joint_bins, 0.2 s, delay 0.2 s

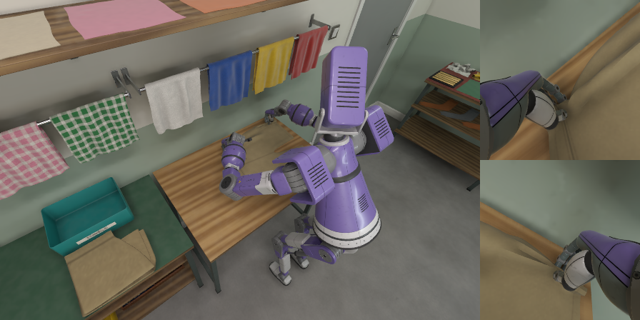R joints 67 31 -37 71 27 -61 30, 652 -261 15, 1 0 -100, 99 -12 1, 2, tips 17 43 121, 22 60 125, 4 60 124, -13 56 122. L joints 68 29 -55 89 26 -66 42, 592 108 16, 1 0 -100, -99 12 -1, 0, tips 18 -45 121, 28 -59 125, 4 -59 125, -13 -54 122. Torso joints 436. Base. Camera -201 669 1052, 51 -41 -75, -61 -79 2

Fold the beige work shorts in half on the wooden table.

130 132 130 139 132 117 127 0 128 128 128 128 127 128 128 127 128 128 127 128 130 130 130 135 130 120 129 0 128 128 128 128 128 128 128 129 128 128 128 128 128 128 128 128
